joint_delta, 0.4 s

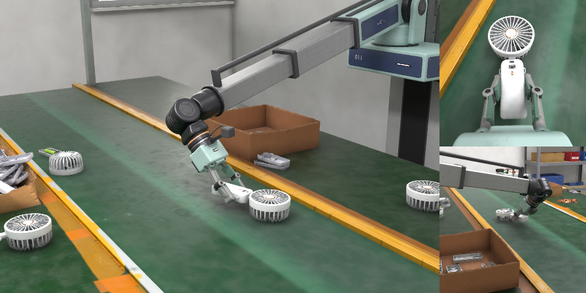R joints -12 78 271 267 43 -87 75, 948 352 35, -25 64 -73, 93 37 1, 41. Torso joints 669. Camera 1655 1448 558, -50 -82 -30, -85 52 -1

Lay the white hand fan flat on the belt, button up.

R497501499499484505503490
